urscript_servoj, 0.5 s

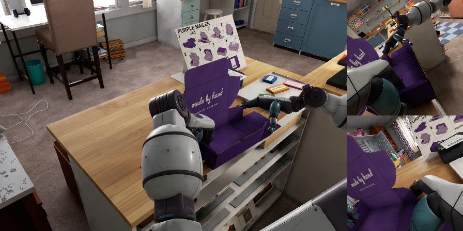R joints 1 35 -4 119 73 -40 32, 532 -158 33, 7 90 -43, 100 -9 -3, 119, tips 21 -26 145, 29 141 147, 6 143 147. L joints 39 37 -29 112 76 -83 -46, 551 113 39, 1 -5 -100, -2 100 -5, 5, tips 22 -41 153, 30 -65 154, 6 -69 154. Torso joints 533. Base. Camera 105 647 652, 61 -56 -57, -68 -74 0
servoj([0.0257, 0.6089, -0.0659, 2.0813, 1.2741, -0.6957, 0.5651]) # right
rq_move(0) # right
set_thumb([0.021, -0.026, 0.145]) # right
set_index([0.029, 0.141, 0.147]) # right
set_middle([0.006, 0.143, 0.147]) # right
servoj([0.6819, 0.6455, -0.5090, 1.9537, 1.3302, -1.4522, -0.8070]) # left
rq_move(244) # left
set_thumb([0.022, -0.041, 0.153]) # left
set_index([0.030, -0.065, 0.154]) # left
set_middle([0.006, -0.069, 0.154]) # left
set_torso([0.533])
set_base([0.000, 0.000, 0.0000])

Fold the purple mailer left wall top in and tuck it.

servoj([0.0091, 0.6055, -0.0550, 2.0985, 1.2481, -0.6895, 0.5907]) # right
set_thumb([0.021, -0.021, 0.147]) # right
set_index([0.030, 0.136, 0.150]) # right
set_middle([0.006, 0.137, 0.150]) # right
rq_move(255) # left
set_thumb([0.023, -0.056, 0.148]) # left
set_index([0.029, -0.057, 0.150]) # left
set_middle([0.007, -0.064, 0.151]) # left
set_base([0.000, 0.000, 0.0001])
